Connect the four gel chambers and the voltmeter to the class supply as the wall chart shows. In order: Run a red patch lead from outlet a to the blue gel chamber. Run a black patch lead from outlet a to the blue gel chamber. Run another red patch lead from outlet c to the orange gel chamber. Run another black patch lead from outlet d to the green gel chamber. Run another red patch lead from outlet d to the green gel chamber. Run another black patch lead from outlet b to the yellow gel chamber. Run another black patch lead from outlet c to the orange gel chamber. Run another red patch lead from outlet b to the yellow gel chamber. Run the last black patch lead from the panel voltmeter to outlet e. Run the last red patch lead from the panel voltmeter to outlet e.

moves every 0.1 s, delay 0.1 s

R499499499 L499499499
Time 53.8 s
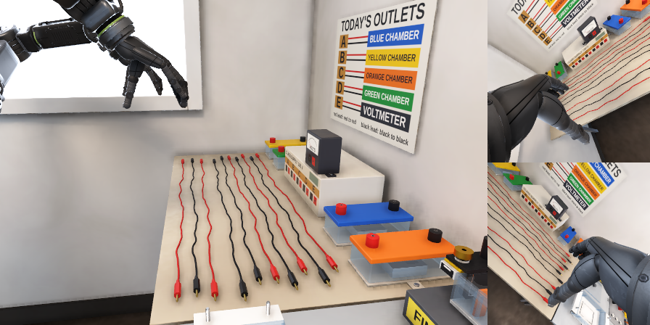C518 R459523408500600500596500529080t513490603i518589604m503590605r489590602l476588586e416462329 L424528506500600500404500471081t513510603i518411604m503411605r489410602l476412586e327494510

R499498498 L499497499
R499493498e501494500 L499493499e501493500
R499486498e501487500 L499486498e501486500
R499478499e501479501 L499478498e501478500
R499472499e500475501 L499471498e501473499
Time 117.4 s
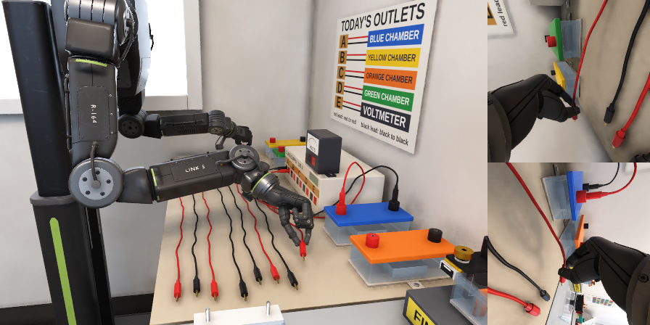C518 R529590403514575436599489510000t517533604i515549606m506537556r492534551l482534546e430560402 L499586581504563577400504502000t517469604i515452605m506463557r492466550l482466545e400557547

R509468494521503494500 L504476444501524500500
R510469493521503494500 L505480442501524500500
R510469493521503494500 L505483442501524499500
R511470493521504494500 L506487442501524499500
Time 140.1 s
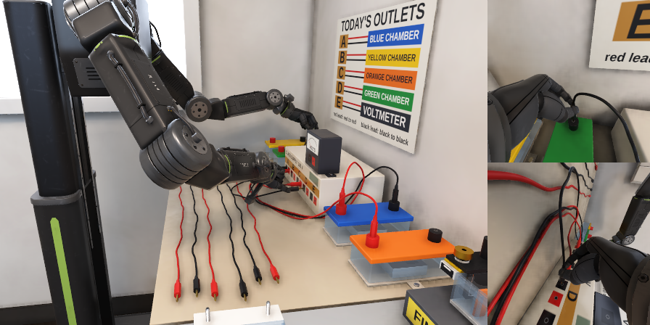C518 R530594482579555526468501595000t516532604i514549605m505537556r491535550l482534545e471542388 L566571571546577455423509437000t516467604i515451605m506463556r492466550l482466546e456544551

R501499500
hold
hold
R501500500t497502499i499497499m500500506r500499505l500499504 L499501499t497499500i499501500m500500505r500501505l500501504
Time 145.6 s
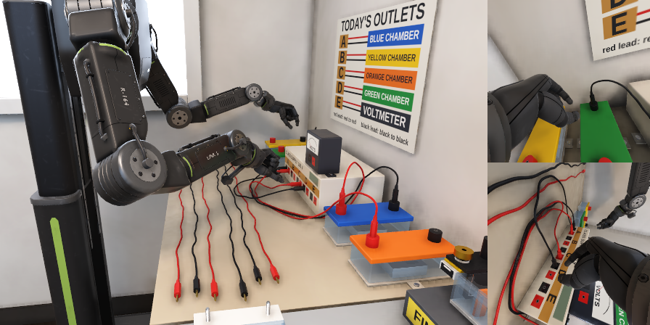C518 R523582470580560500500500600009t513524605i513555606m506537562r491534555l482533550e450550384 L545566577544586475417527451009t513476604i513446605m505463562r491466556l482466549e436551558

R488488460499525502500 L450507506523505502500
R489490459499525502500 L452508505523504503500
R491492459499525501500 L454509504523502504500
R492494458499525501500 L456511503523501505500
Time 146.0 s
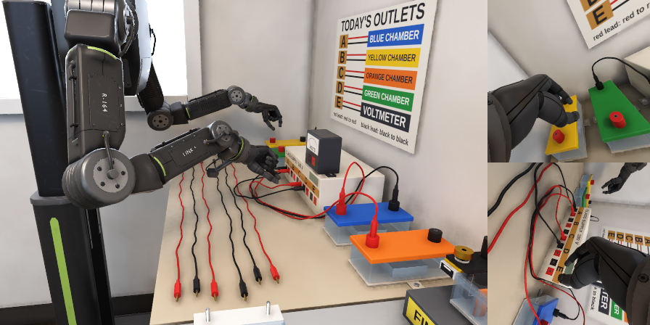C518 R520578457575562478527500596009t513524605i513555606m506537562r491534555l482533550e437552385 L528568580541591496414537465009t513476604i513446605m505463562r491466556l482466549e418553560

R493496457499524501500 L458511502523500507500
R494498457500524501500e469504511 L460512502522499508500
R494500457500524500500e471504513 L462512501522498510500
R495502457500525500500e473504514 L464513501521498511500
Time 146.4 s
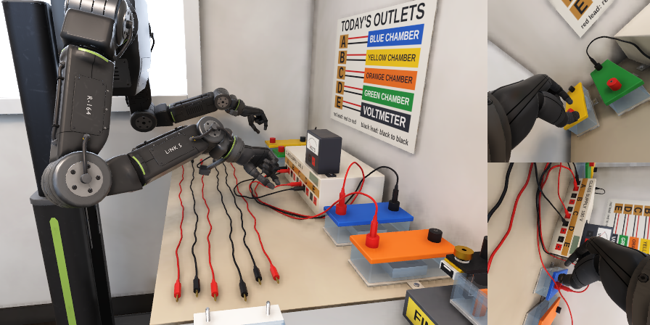C518 R517576442565563459552501585009t513524605i513555606m506537562r491534555l482533550e427553386 L514572582535592520411539475009t513476604i513446605m505463562r491466556l482466549e405554558

R495503456499525499500 L465513501521497512500
R496505456500525499500 L467514500520497512500
R496507456500524499500 L469514500519497513500
R497509456500524499500 L471515500519497514500
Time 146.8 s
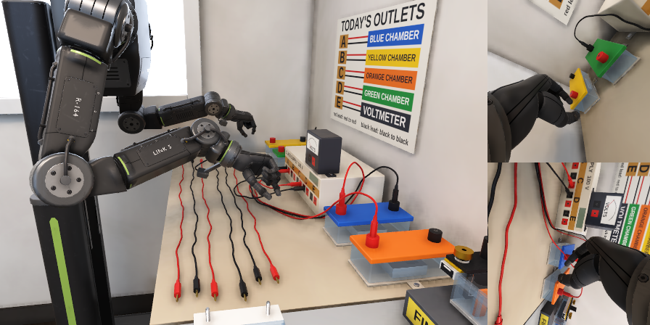C518 R516577427552563443573501568009t513524605i513555606m506537562r491534555l482533550e419554390 L502576583522588542407533481009t513476604i513446605m505463562r491466556l482466549e397555553

R498512457501524498500 L472515500519497515500
R498514458501524498500 L474516500518497515500
R498517459501524498500 L476517500518497516500
R499521460501524498500 L478520499517497516500
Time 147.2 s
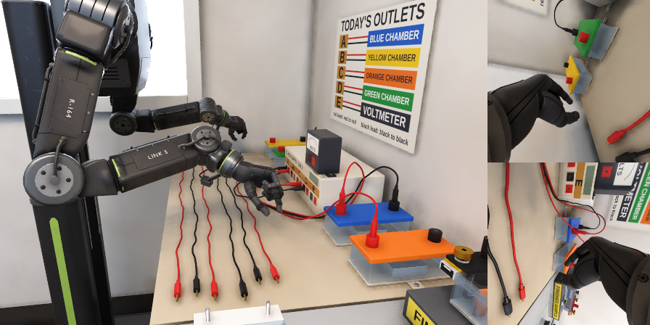C518 R514580412536564432589499546009t513524605i513555606m506537562r491534555l482533550e414555395 L493581584507580560404521484009t513476604i513446605m505463562r491466556l482466549e393555548

R499525465502522498500 L481521499515498515500
R500527473502517498500 L484524499512498512500
R500524482501511499500 L488521499508499508500
R500517490 L492516499505499505500
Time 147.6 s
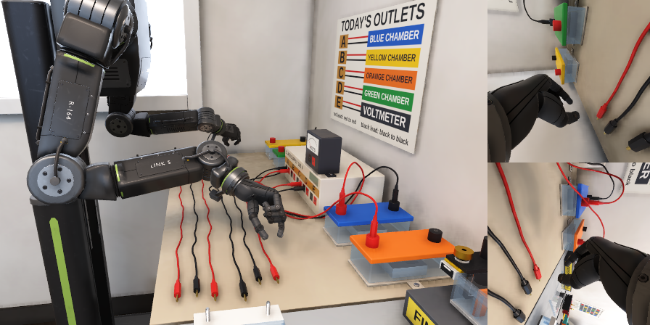C518 R514588400519564426597496522009t513524605i513555606m506537562r491534555l482533550e413557401 L486587584493568573402507483009t513476604i513446605m505463562r491466556l482466549e391556544

R500510494500503500500 L495509500
hold
L499502500
R499501500
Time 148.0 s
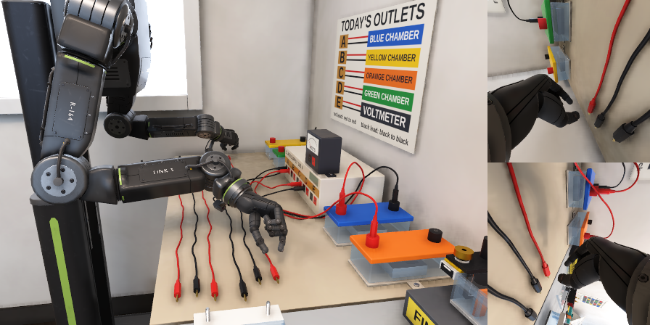C518 R514592397516564425598496517009t513524605i513555606m506537562r491534555l482533550e414558402 L484592584489564576402504483009t513476604i513446605m505463562r491466556l482466549e391556542

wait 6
L500500500
hold
hold
hold
R500511500 L500512500500501500500
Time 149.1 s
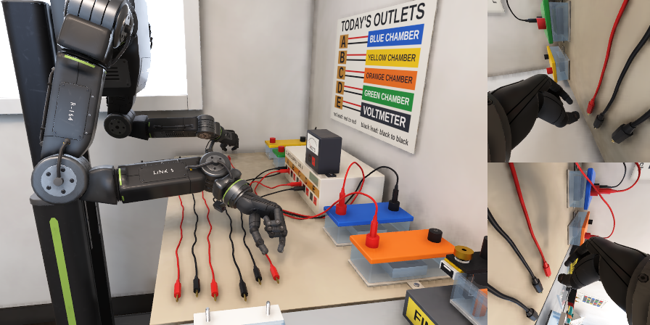C518 R514592397515564425598496517009t513524605i513555606m506537562r491534555l482533550e414558402 L484592584489564576402504483009t513476604i513446605m505463562r491466556l482466549e391557542

R500522501e502501502 L500524500
R499527501e503502502 L499528500500501500500
R499523501 L499524500500501500500
R499516500 L499516500
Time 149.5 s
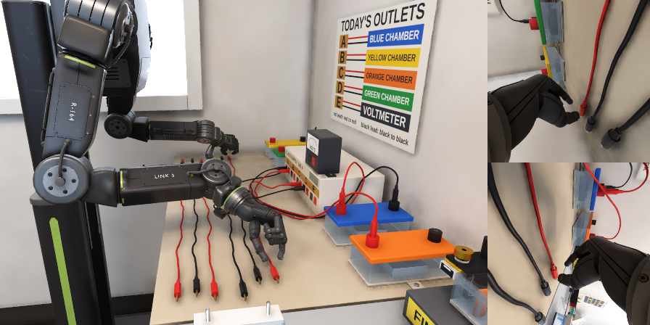C518 R514598398515564425598496517009t513524605i513555606m506537562r491534555l482533550e414558403 L484598584489564576401503484009t513476604i513446605m505463562r491466556l482466549e392557541

R500509500 L500510500
hold
hold
L499501500
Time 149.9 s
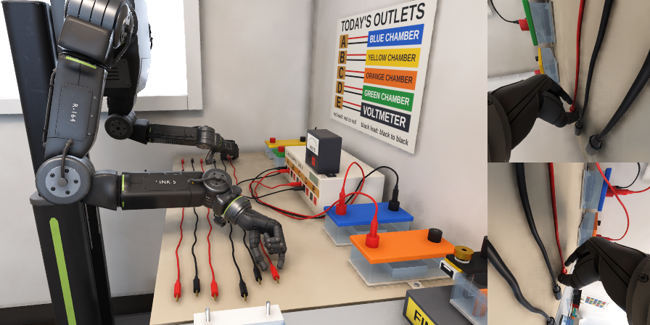C518 R514602398515564425598496517009t513524605i513555606m506537562r491534555l482533550e415558404 L484602584490564576401504484009t512476604i513446605m505463562r491466556l482466549e393557540

R499500500
Lt501500501
Lt502500501
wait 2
R500500500t500503500i500496500 Lt502497500i500502500l501501501
Rt500505500i500494500 L500500501t502494500i501504500
Rt500505500i500493500 Li500504500
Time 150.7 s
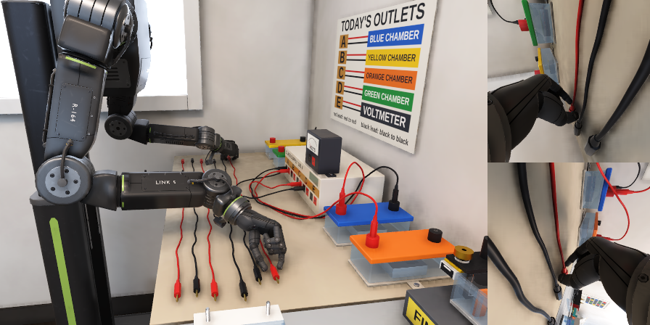C518 R514602398515564425598496517008t512525605i513554606m506537562r491534555l482533550e415558404 L484602584490564576401503484008t511475605i513446605m505463562r491466556l482467549e393557540

R500500500i500496500 Lt501495500i500505500
Rt501505499i501493498m500500499 Lt501497499i500502499
Rt501510497i502489496m500500497r500500498l501500498 L499499500t502492498i501506498m500500499r500500499l500500499
R500497500t501513496i502488495 L499497500t502491497i501508497m500500497r500500497l500500498
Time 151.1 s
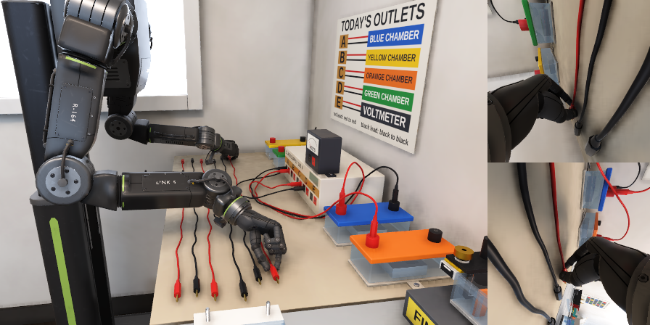C518 R514602398515564425598496517001t512529605i513548606m506537562r491534555l482533550e415558404 L484602584490564576401503484001t511470605i513450606m505463562r491466556l482467550e393557540

R500494500m500500497r500500498 L499494500
Rt502512496m500500497r500500498l501500498 Lt501496499i501504499m500500497l501500498
Rr500500498 L500496500t500496499m500500497r500500498l501500498
Rm500500497r500500498l500500498 Lr500500498
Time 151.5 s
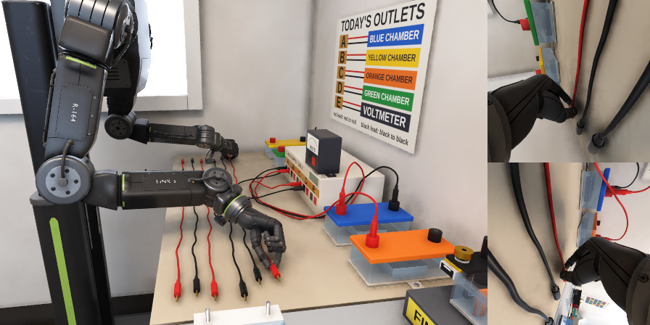C518 R514601398515565425598496517000t512531604i514546605m506537558r491534553l482533548e415558403 L484601584490564576401503484000t512468604i513451605m505463559r491466553l482467548e392557541

Rr500500498l500500498 Lm500500498l500499499
hold
Ri502489496m500500498r500500498l500501498
Lt506488496i501505499r500499499l500500499
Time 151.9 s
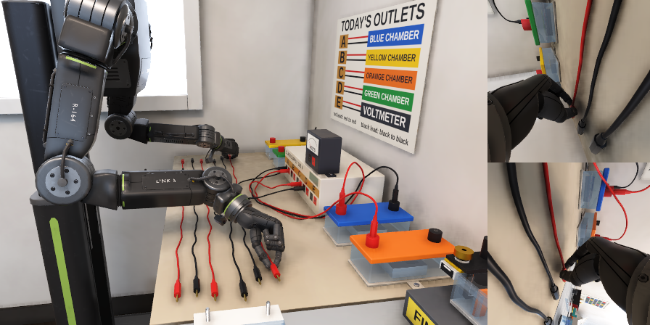C518 R514601398515565425598496517000t512531604i514546605m506537556r492534550l482533545e415558403 L484601584490564576401503484000t512468604i514451605m505463557r492466551l482466546e392557541

hold
Rm500501498r500501499l500501499 Lt505490496i501506498
Lt503493497i501508497
Rt501510497i501491497r500501499l500501499 Lt501495498
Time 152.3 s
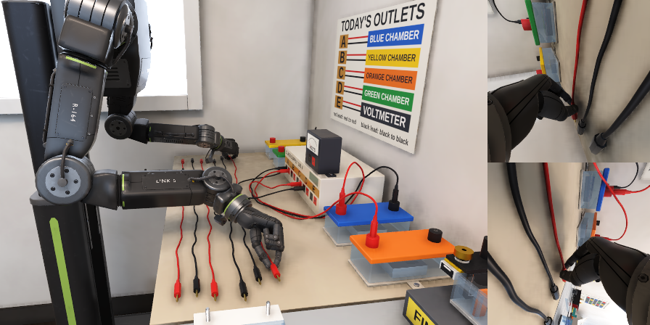C518 R514601398515564425598496517000t512531604i514546605m506537554r492534549l482534544e415558403 L484601584490564576401503484000t517465603i514449606m505463556r492465550l482466545e392557541

Rr500501499 Lt500495498
Rt501509497
Rt501507497i501492497r500501499
Rt501505498i501494498m500500501r500501500
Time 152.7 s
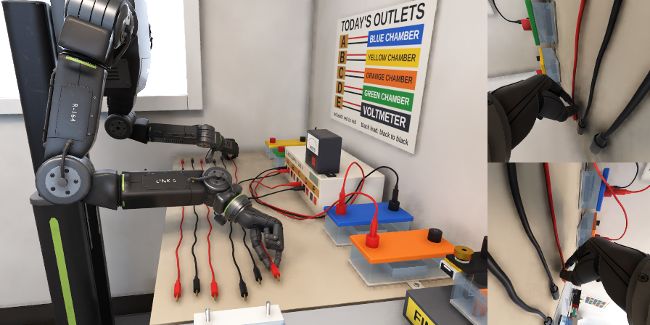C518 R514601398515564425598496517000t512531604i513547606m506538553r492535548l482535543e415558403 L484601584490564576401503484000t518466604i514450605m505463556r492465550l482466545e392557541

Rt501504499i501496499m500499502r500500501l501499501
Rt501508498i501494498r500500502l501499502
Rt502512496i502490496r500500501l500500501
Rt502510496m500500499r500500499
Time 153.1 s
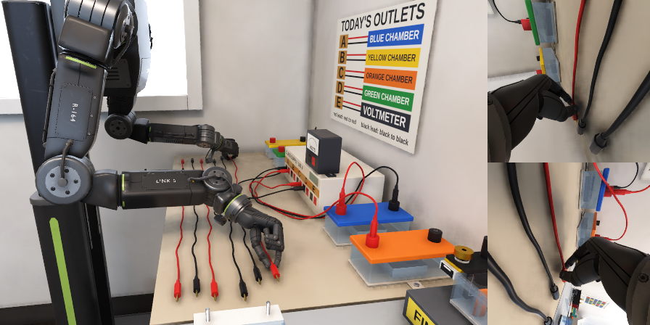C518 R514601398515564425598496517000t512530604i514547606m506537554r492535548l482534544e415558403 L484601584490564576401503484000t518466604i514450605m505463556r492465550l482466545e392557541

Rt501509497i501491497l500501499
Rt504506499i501497499r500501499
Rt506510497i502496499
hold
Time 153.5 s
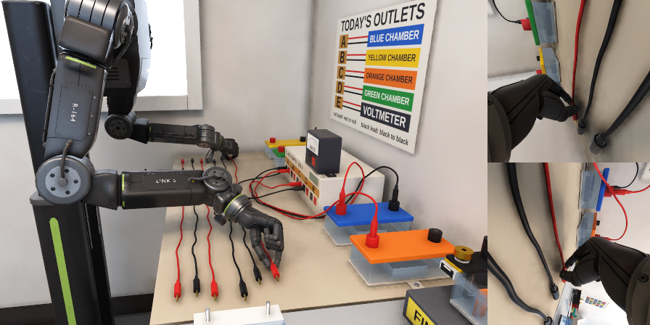C518 R514601398515564425598496517000t513531604i514547606m506537553r492536548l482535543e415558403 L484601584490564576401503484000t518466604i514450605m505463556r492465550l482466545e392557541

Rt504508497i501494498
Rt501507498
hold
Rt499507498i501494498
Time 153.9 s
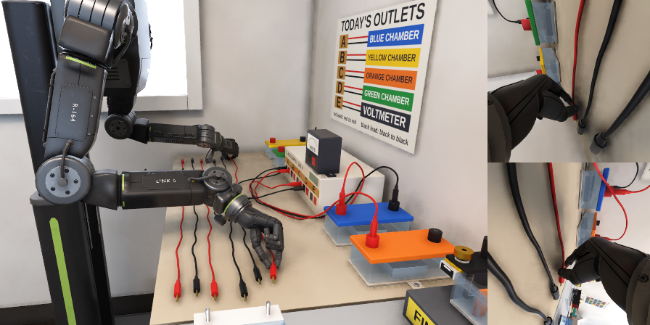C518 R514601398515564425598496517000t518533604i516549606m506537553r492536548l482535543e415558403 L484601584490564576401503484000t518466604i514450605m505463556r492465550l482466545e392557541

hold
hold
hold
hold
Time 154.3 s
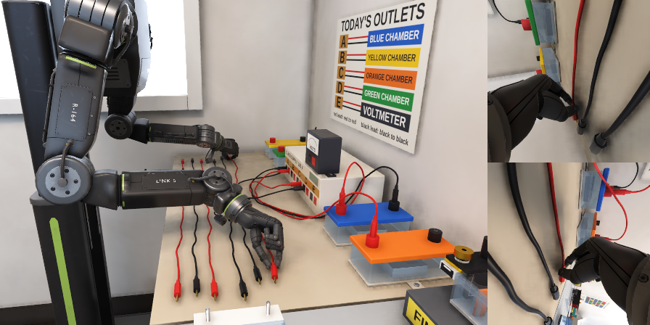C518 R514601398515564425598496517000t517533604i516549606m506537553r492536548l482535543e415558403 L484601584490564576401503484000t518466604i514450605m505463556r492465550l482466545e392557541

R499485503500496500500t500508497i500494498 L500486499497500498500
R499471507500492500500 L502473499494500495500t499494498
R498461515499485499500t500509497i500495498 L505462498489499492500
R498460522499480499500 L507460498485499489500t498494498
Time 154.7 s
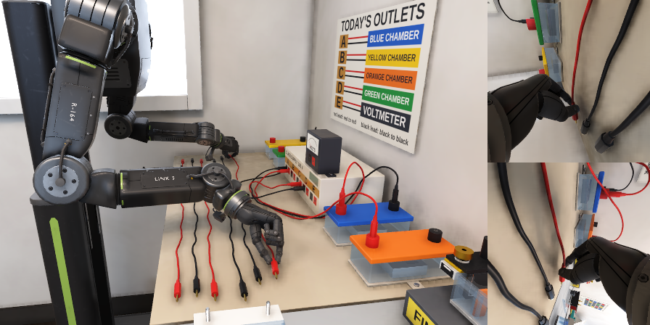C518 R514597399518564426598496521000t517533604i517550606m506537553r492536548l482535543e414558402 L485597584491566574401505484000t518466604i514450605m505463556r492465550l482466545e392557542

R499463529499477499500t501508497 L511460497482498487500
R500467535499476499500 L514461495481498486500e503496515
R501472539499475499500 L518463494480498487500e508498514
R501476542499475499500 L520465493480499487500
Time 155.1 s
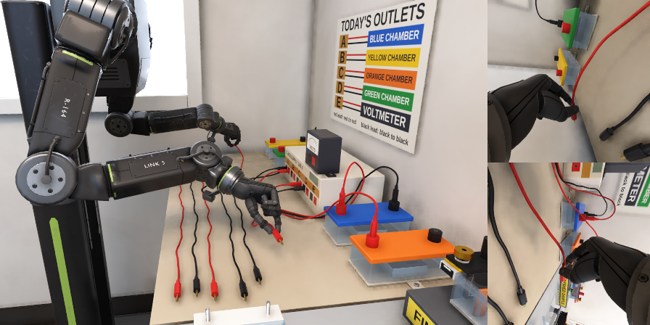C518 R514585407536563431590496543000t517535604i517551606m506537553r492536548l482535543e412554393 L488585583500580561403515480000t517466604i514450605m505463556r492465550l482466545e391556545

R501480543499475500500 L522467492479499488500
R502483545499475499500 L523468492479498488500
R502487546499475499500 L524470492479498489500
R503490546499475499500 L525472491479498489500
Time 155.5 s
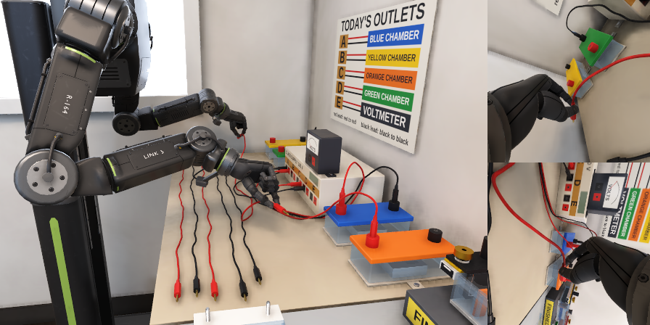C518 R515577422554562443574496567000t517535603i517551606m506537553r492536548l482535543e415552387 L495574580511591541406523474000t516466604i514450605m505463556r492465550l482466545e396556549

R504493546499475499500 L526473490478497490500
R504496546499475500500 L527475490478497490500
R505499547499474500500 L529477490478496491500
R506501547499474500500 L529479489478496491500
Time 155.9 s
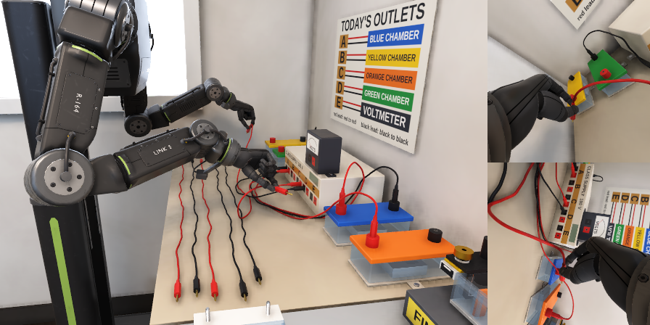C518 R517575438568561459553497585000t517535603i517551606m506537553r492536548l482535543e424551383 L504566576521596518410527465000t516466604i514450605m505463556r492465550l482466545e405557550

R507505546499474499500 L530481488478496492500
R508508545500475499500 L530483488477496492500
R509513544500475500500 L531485489477495493500
R510517543499475500500 L532489488477495493500
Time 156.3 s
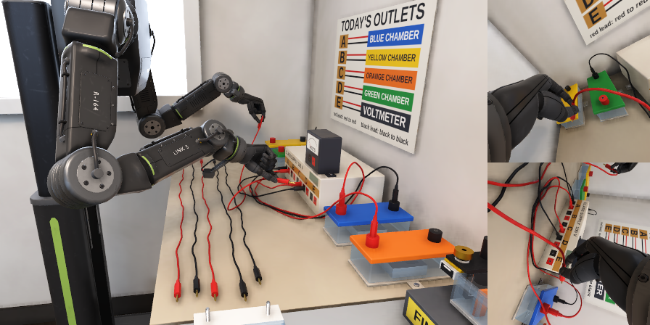C518 R519576454578560480527498596000t517535603i517551606m506537553r492536548l482535543e436551381 L515559572530595495415525454000t516466604i514450605m505463556r492465550l482466545e417558549

R511522539499474500500 L532496488478494493500e529499493
R513527534499475500500 L532503489478494494500e521498498
R513530526500477500500 L527512491479493494500e512498502
R513531518500481500500 L522519494481494495500e505498503
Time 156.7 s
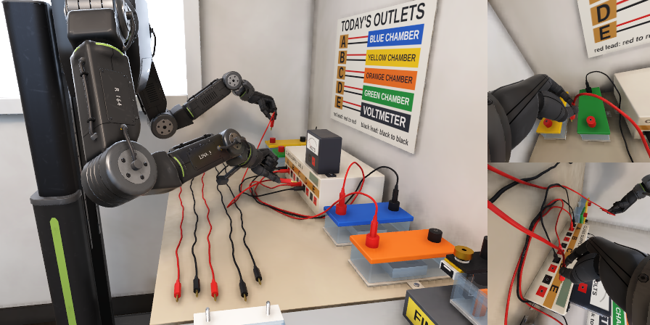C518 R523583469580559502499499600000t517535603i517551606m506537553r492536548l482535543e450549382 L526557567538589473419518443000t516466604i514450605m505463556r492465550l482466545e427558546

R510526510500487500500 L514521497487495496500e500499502
R508520505 L508518499
R505513502 L503512499
R502507501 L501507499
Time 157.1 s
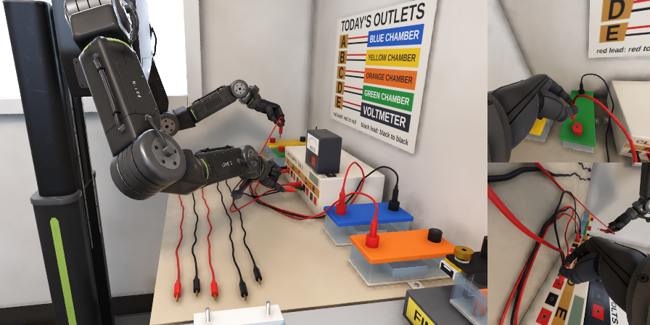C518 R526592474579559515482500598000t517535603i517551606m506537553r492536548l482535543e461545383 L533563566544581461424511436000t516466604i514450605m505463556r492465550l482466545e428558547

hold
R500501500
L499500500
hold
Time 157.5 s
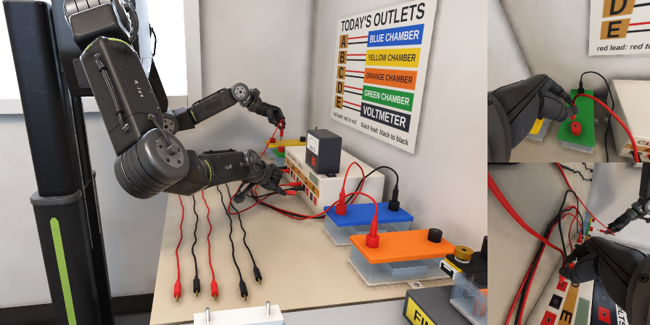C518 R527594474579559516481500598000t517535603i517551606m506537553r492536548l482535543e462545384 L533565565544581461424511436000t516466604i514450605m505463556r492465550l482466545e427558547

hold
hold
hold
hold
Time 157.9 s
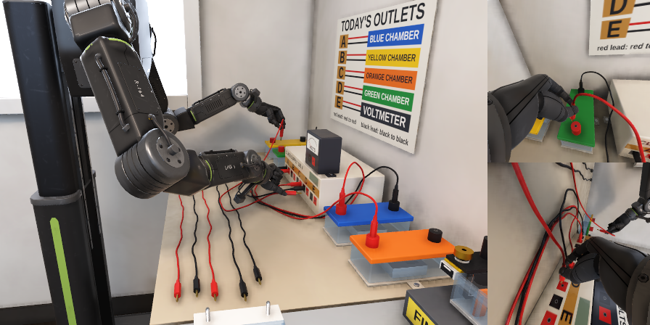C518 R527594474579559516481500598000t517535603i517551606m506537553r492536548l482535543e462545384 L533566566544581461424511436000t516466604i514450605m505463556r492465550l482466545e427558547

hold
hold
R501500499500496499500 L499503500498500498500
R503500498500491498500 L499506500495500496500
R505500497500488497500 L498509500494500495500
